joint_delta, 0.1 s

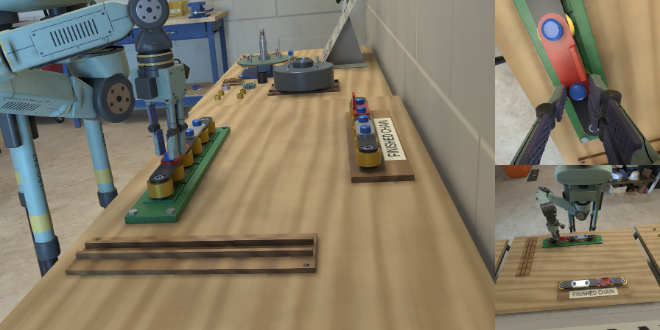R joints 111 105 -61 131 -59 101 -49, 459 -199 87, 0 0 -100, 97 -25 0, 27. Torso joints 582. Base. Camera 868 -1096 380, -26 91 -33, 96 25 -9

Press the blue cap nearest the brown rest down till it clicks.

R501496494505494496501500 B500500500
